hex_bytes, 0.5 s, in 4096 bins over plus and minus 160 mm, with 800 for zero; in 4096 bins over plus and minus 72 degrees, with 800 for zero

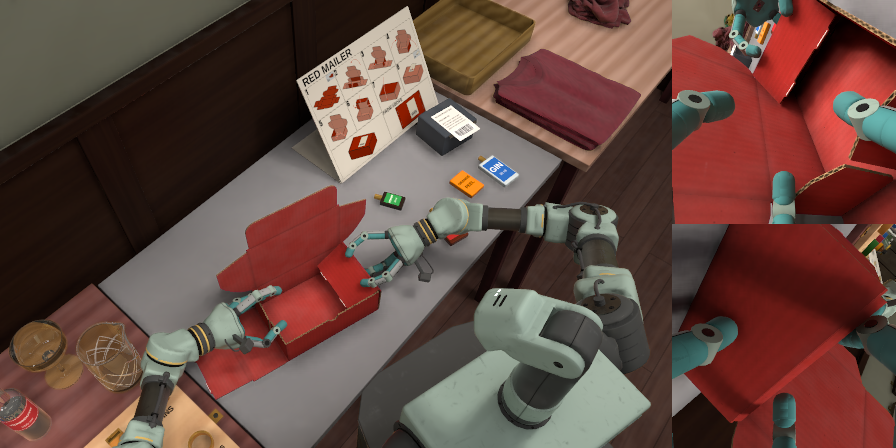R 52 1108 689, -86 36 -35, -26 -92 -30, 70, tips 0 -43 147, 38 22 146, -36 21 146. L -138 1077 582, 77 25 59, 40 52 -75, 75, tips 0 45 147, 39 -23 147, -39 -23 147. Base. Camera 1185, 0 81 59, 100 0 0

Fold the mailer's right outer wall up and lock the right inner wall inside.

7F272C85A7987F180491D8008008008008008008008008008048018038008008006A38008008008008008008008008007FF7FF7FF
